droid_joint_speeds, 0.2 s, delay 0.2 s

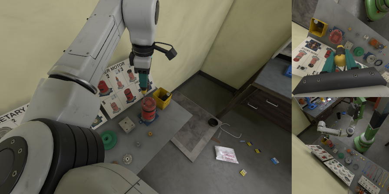R joints -60 82 73 84 -80 -106 -98, 832 162 354, 0 0 -100, -97 23 0, 31. Torso joints 587. Base. Head -6 52. Camera 517 187 651, 61 -6 -79, -10 -99 0

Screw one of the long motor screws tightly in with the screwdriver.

[0.00, 0.00, 0.01, 0.01, -0.01, 0.02, -0.47, 0.77, 0.001, 0.000, 0.000, 0.00, 0.00, 0.00]
